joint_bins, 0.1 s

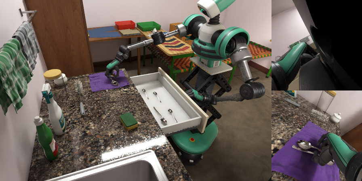R joints 76 14 -63 40 55 -49 28, 737 -109 167, 4 20 -98, 100 1 5, 10, tips 18 29 107, 18 65 108, 6 43 73, -10 40 65, -21 39 59. L joints 10 56 -93 106 -110 -78 135, 250 110 27, 81 -37 -46, -42 19 -89, 0, tips 17 -47 122, 19 -55 126, 5 -40 120, -13 -47 122, -27 -55 108. Torso joints 293. Base. Camera 925 1002 826, -26 -78 -57, -95 32 -1

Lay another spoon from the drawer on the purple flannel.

128 128 128 127 128 128 128 28 128 128 128 128 128 128 128 128 128 128 128 128 128 128 128 128 128 128 128 128 128 128 0 128 128 128 128 128 128 128 128 128 128 128 128 128 128 128 128 128 128 128
